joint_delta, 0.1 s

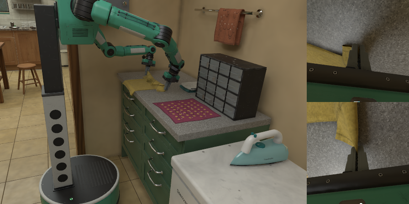R joints 72 14 -114 57 -67 59 -58, 627 -74 939, -24 23 -94, 97 5 -24, 2. L joints 34 12 -3 57 23 -105 89, 634 320 940, -23 -21 -95, 97 0 -23, 3. Torso joints 904. Base. Camera -110 -1506 1485, 38 84 -38, 92 -39 5

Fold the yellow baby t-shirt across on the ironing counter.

R497491503479504511490498 L510499499483499506497502 B500500500
